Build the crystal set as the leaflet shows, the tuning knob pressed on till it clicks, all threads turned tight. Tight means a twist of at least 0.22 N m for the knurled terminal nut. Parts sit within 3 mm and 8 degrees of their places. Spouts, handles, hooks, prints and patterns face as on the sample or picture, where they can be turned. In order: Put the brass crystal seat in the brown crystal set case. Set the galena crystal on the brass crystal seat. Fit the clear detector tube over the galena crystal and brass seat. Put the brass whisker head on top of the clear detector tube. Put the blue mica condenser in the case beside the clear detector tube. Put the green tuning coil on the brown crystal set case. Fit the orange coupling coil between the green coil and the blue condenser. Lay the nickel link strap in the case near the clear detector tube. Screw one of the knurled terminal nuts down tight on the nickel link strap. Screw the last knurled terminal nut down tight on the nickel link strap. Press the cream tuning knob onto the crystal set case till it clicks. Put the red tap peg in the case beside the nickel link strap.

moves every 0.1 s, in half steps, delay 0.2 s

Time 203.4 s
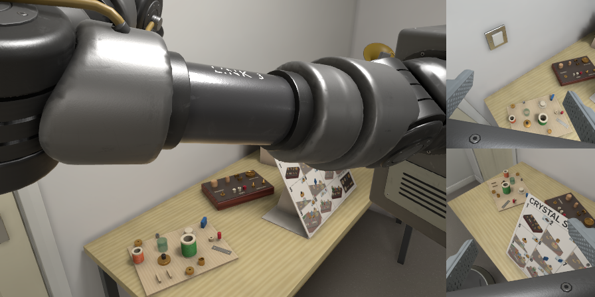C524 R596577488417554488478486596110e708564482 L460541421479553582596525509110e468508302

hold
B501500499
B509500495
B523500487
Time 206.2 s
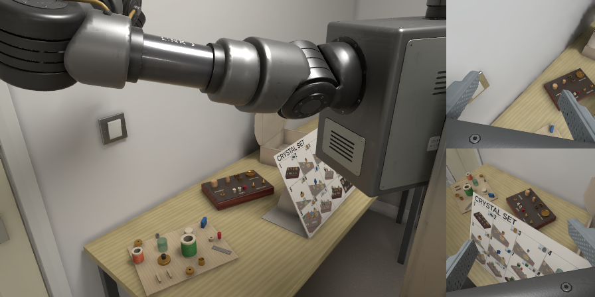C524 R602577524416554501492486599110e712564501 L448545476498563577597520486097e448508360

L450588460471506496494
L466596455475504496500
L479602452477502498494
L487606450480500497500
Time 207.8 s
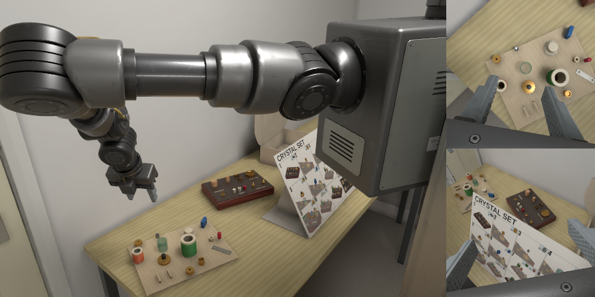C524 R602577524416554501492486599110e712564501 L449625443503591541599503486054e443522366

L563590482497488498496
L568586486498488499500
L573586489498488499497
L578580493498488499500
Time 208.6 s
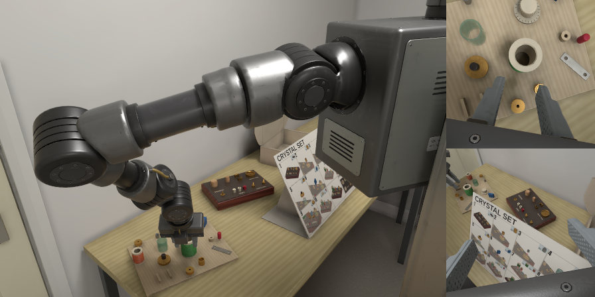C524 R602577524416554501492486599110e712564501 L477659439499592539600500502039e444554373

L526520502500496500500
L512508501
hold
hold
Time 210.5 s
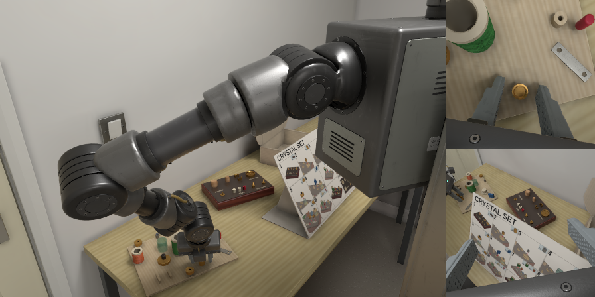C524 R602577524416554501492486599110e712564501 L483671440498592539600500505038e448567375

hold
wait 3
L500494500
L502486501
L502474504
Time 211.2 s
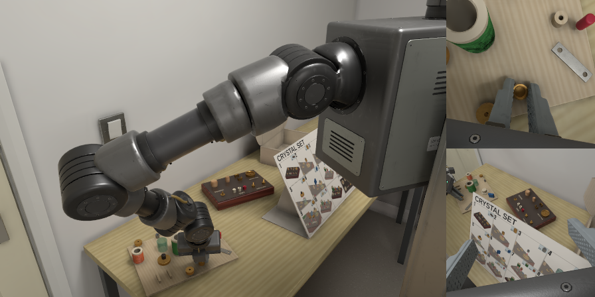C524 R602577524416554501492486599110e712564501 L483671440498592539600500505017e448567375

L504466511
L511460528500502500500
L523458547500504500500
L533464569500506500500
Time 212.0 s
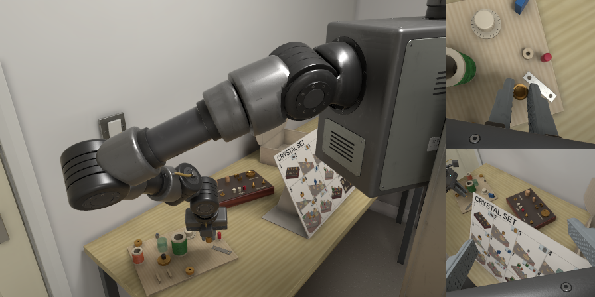C524 R602577524416554501492486599110e712564501 L489659453499592540600500502017e447568383

L542480608500504500500
L542484608
L540486607500504500500
L540488607
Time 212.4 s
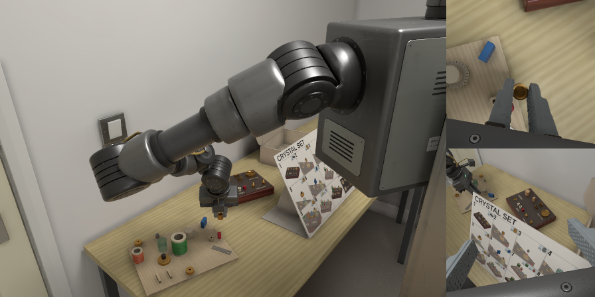C524 R602577524416554501492486599110e712564501 L498655475501592540600500498017e452577404

L539490609
L538494610
L538496610
L539500609
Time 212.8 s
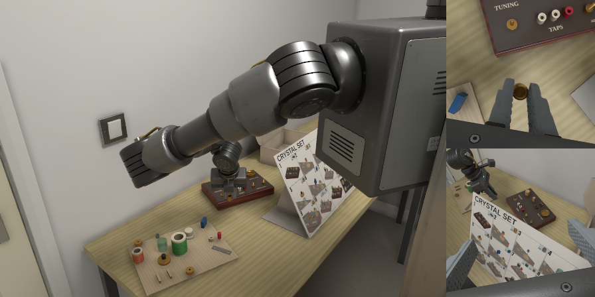C524 R602577524416554501492486599110e712564501 L506653497502592540600499497017e460582425

L539502609502502501500
L539504609
L539508609
L540512607
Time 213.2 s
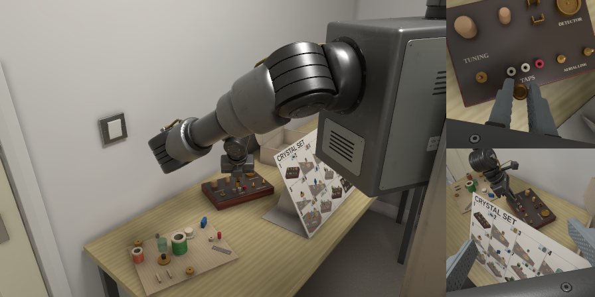C524 R602577524416554501492486599110e712564501 L515653522502592540600500496017e476583448

L538512603
L535512591
L529510574
L520508550
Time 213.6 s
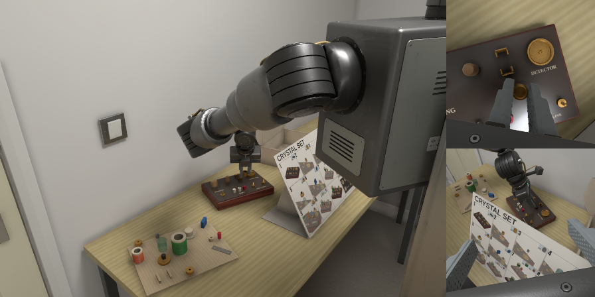C524 R602577524416554501492486599110e712564501 L523655544502592540600500496017e493579464

L511504528
L503504512
hold
hold
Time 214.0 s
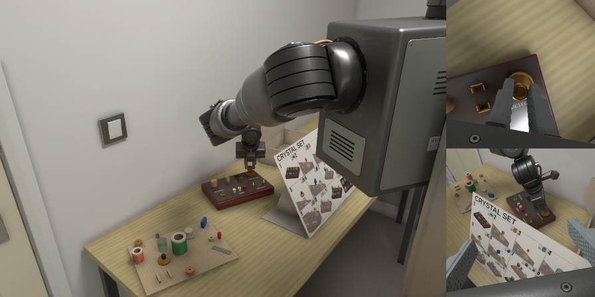C524 R602577524416554501492486599110e712564501 L527657553502592540600500496017e502577469

hold
L500502500
L500504500
L500508500
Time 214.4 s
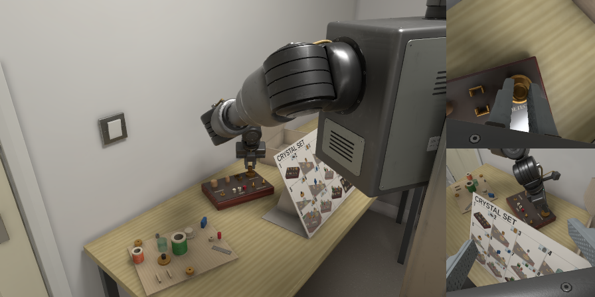C524 R602577524416554501492486599110e712564501 L527657553502592540600500496017e502577469

L500512500
L500514500
L500514500
L500514500
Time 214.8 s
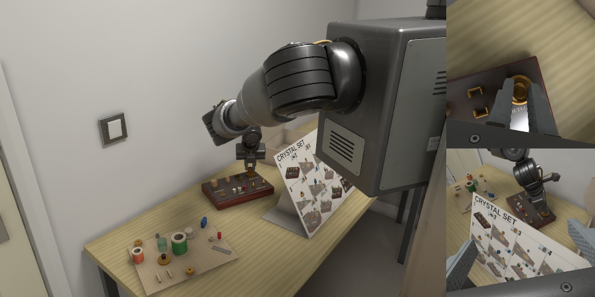C524 R602577524416554501492486599110e712564501 L527659553502592540600500496017e503578469

L501514498
L501510498
L500506500
hold
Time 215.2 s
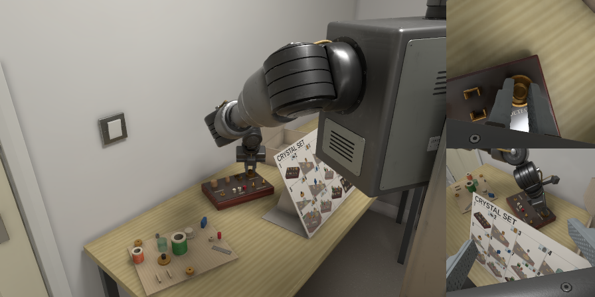C524 R602577524416554501492486599110e712564501 L527662553502592540600500496017e504579469

hold
L500502500500500500513
L500500500
hold
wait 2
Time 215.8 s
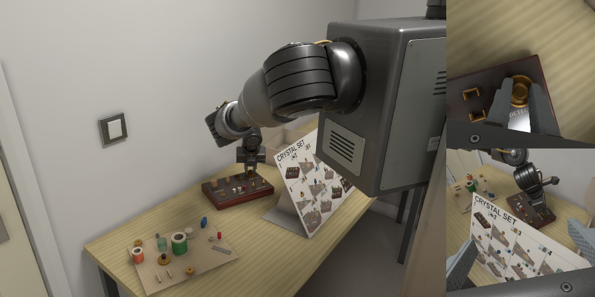C524 R602577524416554501492486599110e712564501 L527662553502592540600500496030e504579469

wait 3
L498494499
L498486499
L495474496500498500500
L490466490500496500500
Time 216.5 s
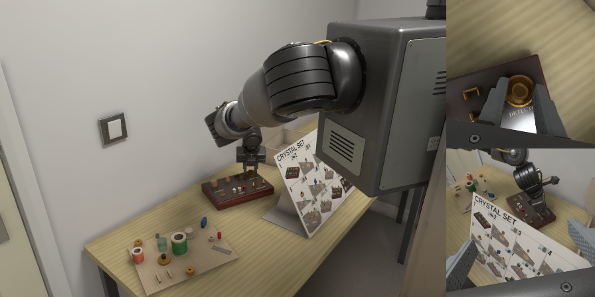C524 R602577524416554501492486599110e712564501 L527661553502592540600500496030e504579469

L474462475500490500500
L458464459500484500500
L440474440503478500500
L426484425503472500500
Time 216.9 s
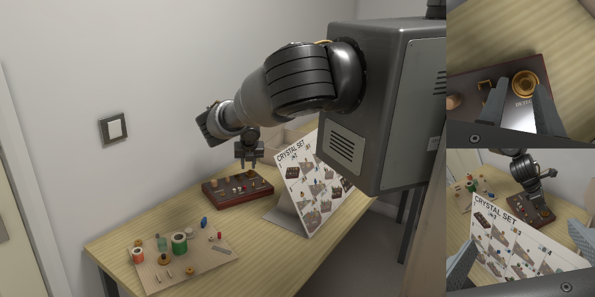C524 R602577524416554501492486599110e712564501 L523655550499591540600500501030e498578467

L416496415503468500500
L416502412503466500500
L414508411502466501500
L414510411502468501500
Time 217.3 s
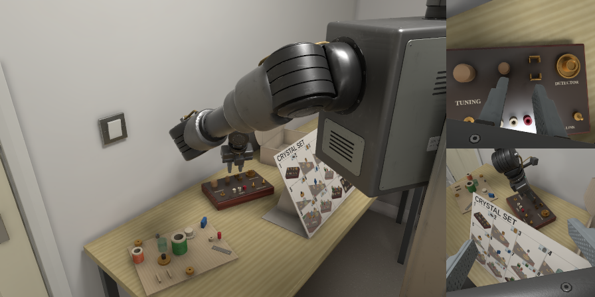C524 R602577524416554501492486599110e712564501 L508652535491590542598500521030e482581455

L414512411502468501500
L416514412500468500500
L414516411500468500500
L416518412500470500500
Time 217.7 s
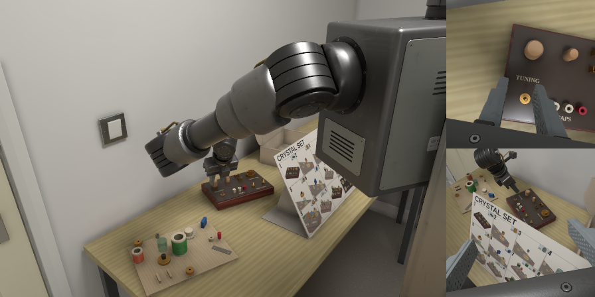C524 R602577524416554501492486599110e712564501 L491654517481590540591500542030e470584439

L417518411500470500500
L414518411502470501500
L414518411500472503500
L414518411499474502500
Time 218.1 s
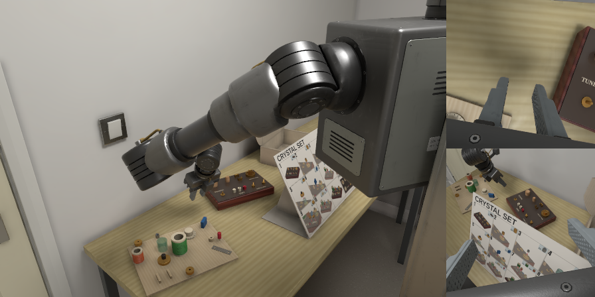C524 R602577524416554501492486599110e712564501 L472657497472590535578500563030e458582419

L414518414500476500500
L416518415500476500500
L426516425500480500500
L438512439500484500500
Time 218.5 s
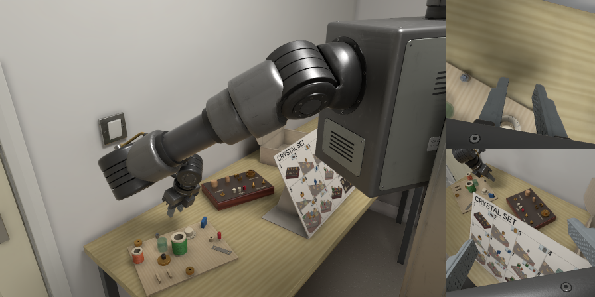C524 R602577524416554501492486599110e712564501 L454661479466589529565500576030e452577403

L457508458500488500500
L475504474
L490502487
hold
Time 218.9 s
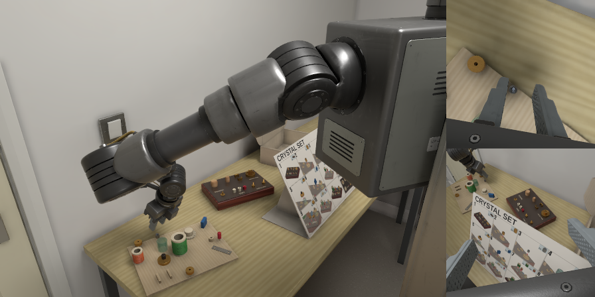C524 R602577524416554501492486599110e712564501 L445663470464589526558500581030e449573396

hold
hold
L502506501500498500500
L502512501
L502522501
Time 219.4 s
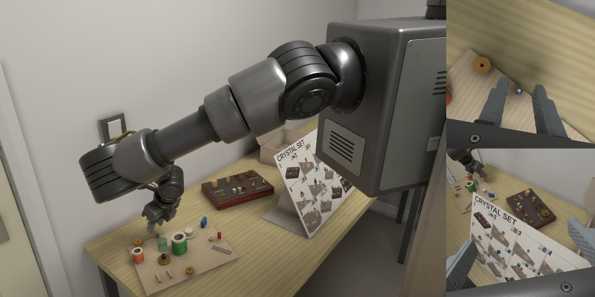C524 R602577524416554501492486599110e712564501 L444663469464589526559500581030e449573396

L502528501
L502528501
L502524501
L500516500
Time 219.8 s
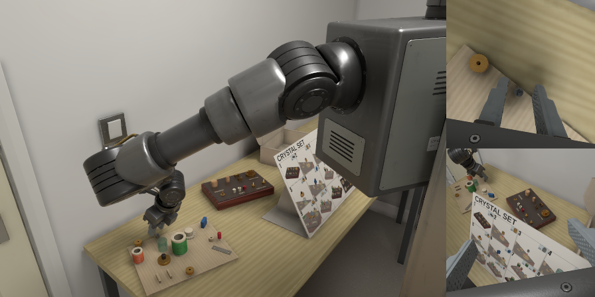C524 R602577524416554501492486599110e712564501 L445669469464589526558500582030e450576397

L501510498
L500504500
hold
hold
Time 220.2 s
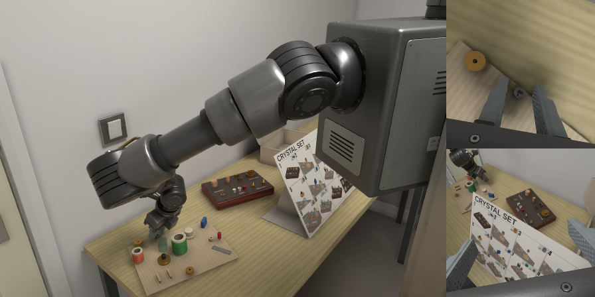C524 R602577524416554501492486599110e712564501 L445671469463589526558500582030e451577397

L500498500500500500478
L500500500
hold
hold
hold
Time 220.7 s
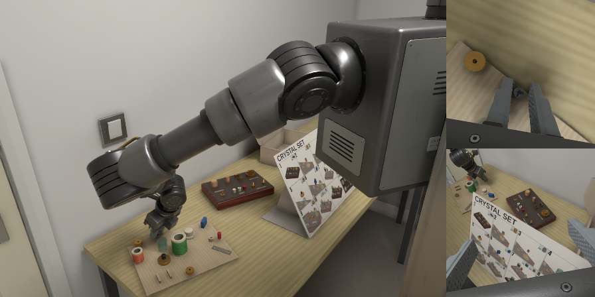C524 R602577524416554501492486599110e712564501 L445671470463589526558500582011e451577397

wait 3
L500494500
L502486501
L504474505500502500500
L510466510
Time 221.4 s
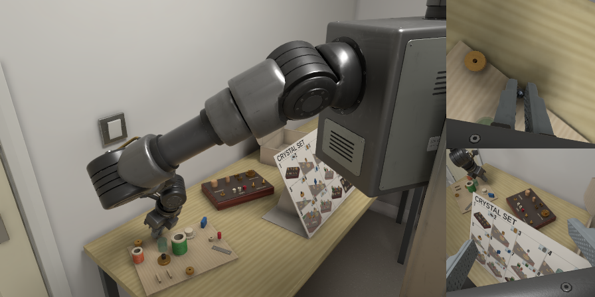C524 R602577524416554501492486599110e712564501 L445670469464589526558500582011e451577397

L522460524500506500500
L539460541500510500500
L558466563500516500500
L572472578499520502500
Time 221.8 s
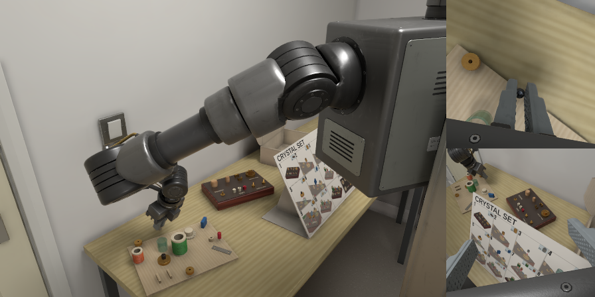C524 R602577524416554501492486599110e712564501 L449663474465589528561500579011e450576399

L580476587499522502500
L582478588500524500500
L584482588500526500500
L583482586500526500500
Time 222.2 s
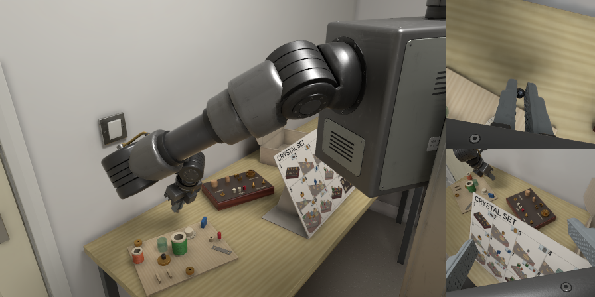C524 R602577524416554501492486599110e712564501 L464657491469589532572500569011e456581413

L584482588500526500500
L584484588500526500500
L587486587500528500500
L587488587501530498500
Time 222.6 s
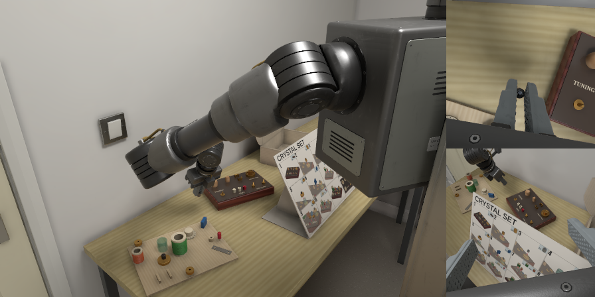C524 R602577524416554501492486599110e712564501 L479654506474589537583501556011e462583425

L587490587501530498500
L588492586502532501500
L591498585500534500500
L588500586500534500500
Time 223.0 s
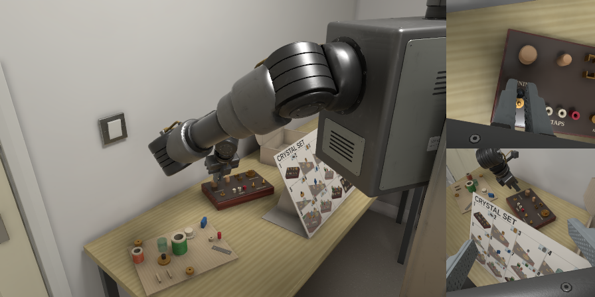C524 R602577524416554501492486599110e712564501 L499652526484589542594500535011e474584445

L587504584500534500500
L584506582500534500500
L575508573501532498500
L562508561501528498500
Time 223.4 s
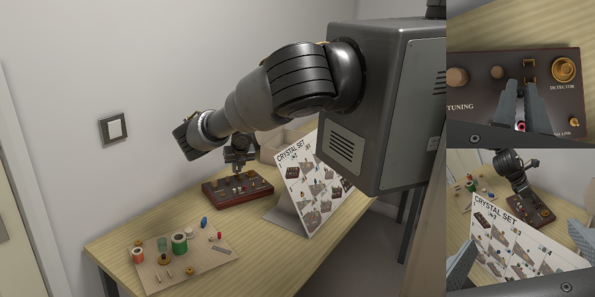C524 R602577524416554501492486599110e712564501 L515653541493590544599501515011e484582456

L542508541502520501500
L526504525502512501500
L511502508501506498500
L503500502501502498500
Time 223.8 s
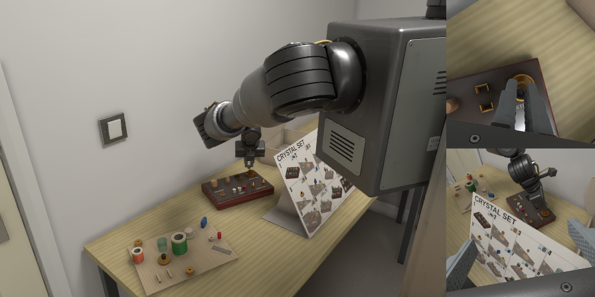C524 R602577524416554501492486599110e712564501 L526655553500589545600501497011e496578466

hold
hold
L500500500
L500502500
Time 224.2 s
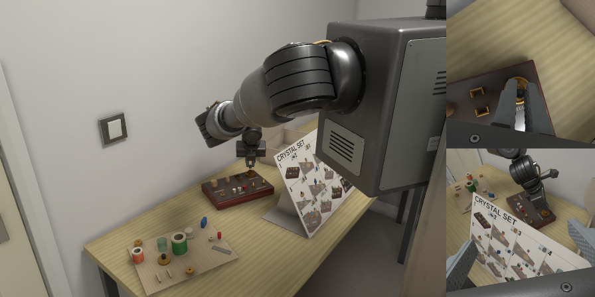C524 R602577524416554501492486599110e712564501 L527655553502589545600500496011e498578467

L500504500
L500508500
L500514500
L500518500
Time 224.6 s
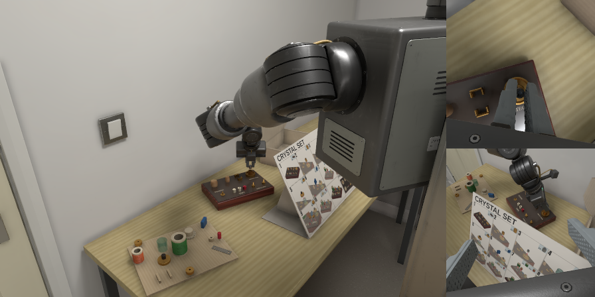C524 R602577524416554501492486599110e712564501 L527655553502589545600500496011e498578467

L500518500
L500514500
L500510500
hold
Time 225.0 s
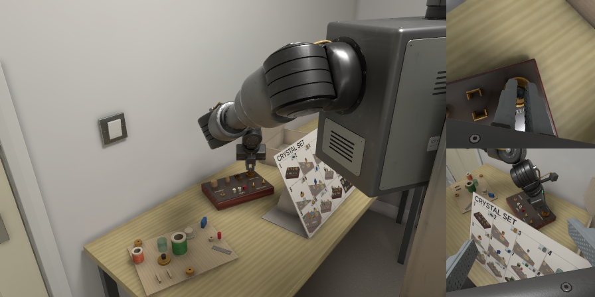C524 R602577524416554501492486599110e712564501 L527659554502589545600500496011e500579467

hold
hold
L500502500500500500513
hold
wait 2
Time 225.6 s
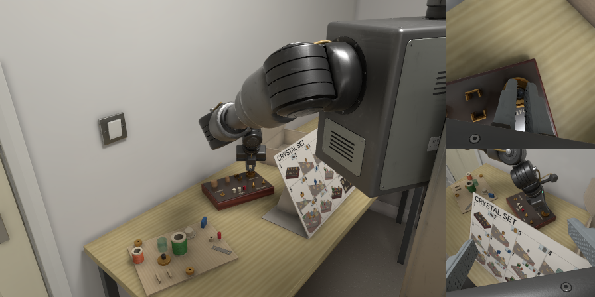C524 R602577524416554501492486599110e712564501 L527659554502589546600500496011e500580467

L500498500
hold
hold
hold
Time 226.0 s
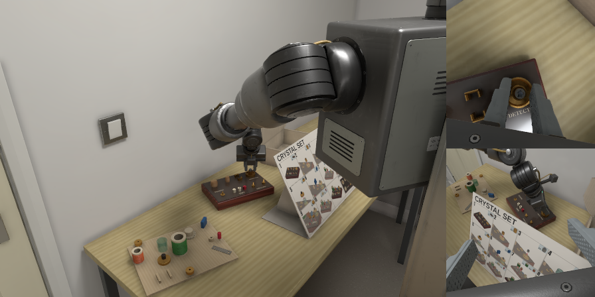C524 R602577524416554501492486599110e712564501 L527660554502589545600500496024e500580467

hold
L500494500
L498488499
L495476496
L492466491500498500503
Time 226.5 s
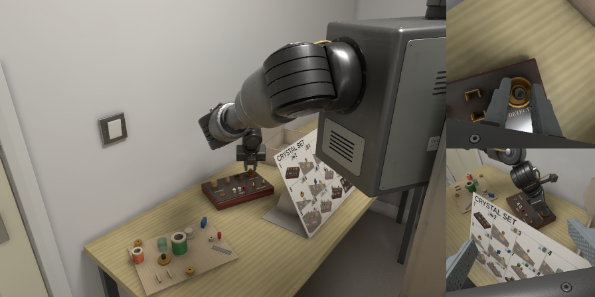C524 R602577524416554501492486599110e712564501 L527659554502589545600500496024e500580467

L481460476497492500500
L468462459497488500505
L450470440498482499500
L437482423500478500503
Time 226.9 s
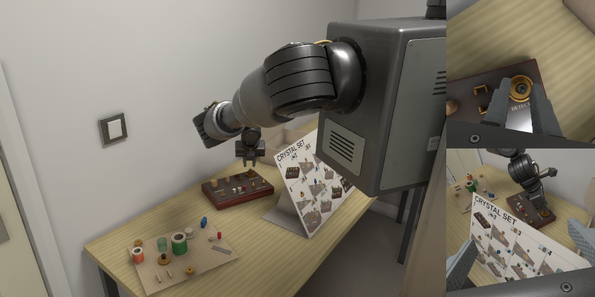C524 R602577524416554501492486599110e712564501 L525653552501589545600500498027e495578466

L428490412498476499500
L425496407497474500503
L425500407497474500500e441516429
L425506407497472500500
